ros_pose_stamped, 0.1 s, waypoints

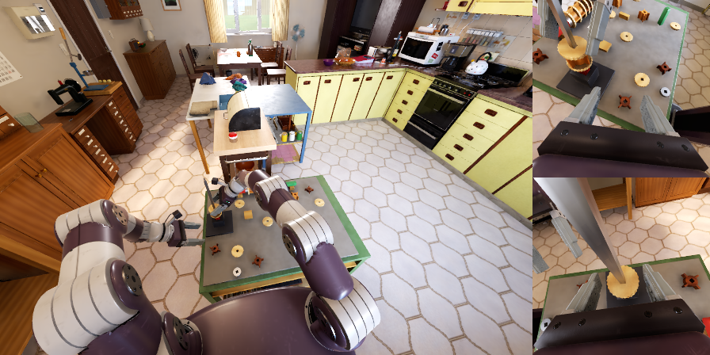R 571 134 171, -1 72 -70, 100 2 0, 74. L 443 199 161, 19 -69 -70, -96 -26 0, 71. Base. Camera 24 -14 875, 69 -14 -71, -19 -98 0
right_pose: {position: {x: 0.5705, y: 0.1342, z: 0.1707}, orientation: {x: -0.645, y: -0.658, z: -0.272, w: 0.278}}
right_gripper: {position: 0.0736}
left_pose: {position: {x: 0.4430, y: 0.1989, z: 0.1609}, orientation: {x: 0.732, y: -0.558, z: 0.310, w: 0.237}}
left_gripper: {position: 0.0709}
base: {forward: 0.0000, left: 0.0000, turn_left: 0.000}

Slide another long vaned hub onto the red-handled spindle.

right_pose: {position: {x: 0.5704, y: 0.1190, z: 0.1744}, orientation: {x: -0.647, y: -0.655, z: -0.273, w: 0.278}}
left_pose: {position: {x: 0.4428, y: 0.2000, z: 0.1609}, orientation: {x: 0.735, y: -0.555, z: 0.308, w: 0.238}}
base: {forward: -0.0002, left: 0.0000, turn_left: 0.000}
